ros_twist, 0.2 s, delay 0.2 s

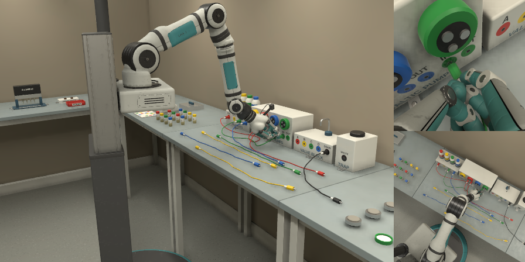R 680 97 54, 77 -11 -63, -63 -28 -72, 19, tips 0 30 94, 10 1 147, -4 -8 130, 7 -12 112, -9 4 146. Base. Camera -125 -1476 578, 25 93 -27, 96 -27 -3

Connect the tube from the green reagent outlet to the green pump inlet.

twist: {linear: {x: 0.005, y: 0.000, z: 0.001}, angular: {x: -0.01, y: -0.07, z: 0.00}}
gripper: {position: 0.028}
thumb: {thumb_x: 0.000, thumb_y: 0.001, thumb_z: 0.004}
index: {index_x: 0.005, index_y: 0.000, index_z: -0.001}
middle: {middle_x: -0.021, middle_y: -0.031, middle_z: -0.054}
ring: {ring_x: 0.011, ring_y: -0.014, ring_z: -0.058}
little: {little_x: 0.000, little_y: 0.000, little_z: 0.000}
cmd_vel: {linear: {x: 0.000, y: 0.000}, angular: {z: 0.00}}
